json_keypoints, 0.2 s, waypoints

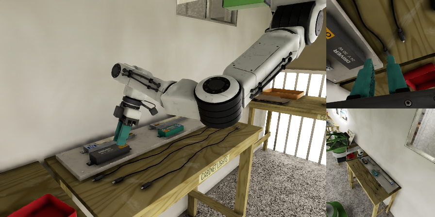R 772 302 123, 15 34 -93, -93 38 -1, 24. Base. Camera 245 740 416, 59 -77 -26, -79 -61 0
{"arm": {"points": [754.4, 261.5, 234.3, 792.2, 293.5, 122.7, 751.5, 310.0, 122.4]}, "base": [0.0, 0.0, 0.000]}

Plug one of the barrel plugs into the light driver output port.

{"arm": {"points": [764.2, 258.5, 227.6, 794.6, 300.4, 117.1, 751.4, 308.5, 117.0]}, "base": [0.1, -0.1, 0.000]}
